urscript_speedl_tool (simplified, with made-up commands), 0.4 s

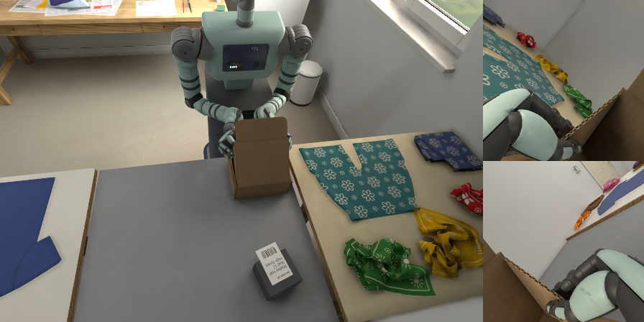R 17 782 610, 49 3 -87, -87 10 -49, 0, tips 12 29 105, 18 41 105, 2 43 106. L 218 783 645, -17 4 -99, -98 -9 16, 5, tips 13 -27 105, 18 -44 106, 4 -45 106. Base. Camera 1704, 5 80 59, 100 -6 0

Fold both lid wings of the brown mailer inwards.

right: speedl(in_tool([0.000, 0.001, 0.001, 0.00, 0.00, 0.00]), a=5)
right: rq_move(255)
right: set_thumb([0.000, 0.000, 0.000])
right: set_index([0.000, 0.000, 0.000])
right: set_middle([0.000, 0.000, 0.000])
left: speedl(in_tool([0.001, -0.001, 0.001, -0.01, 0.01, 0.00]), a=5)
left: rq_move(169)
left: set_thumb([-0.001, 0.032, -0.002])
left: set_index([0.001, -0.044, -0.005])
left: set_middle([0.000, -0.035, -0.002])
set_base([0.000, 0.000, 0.000])
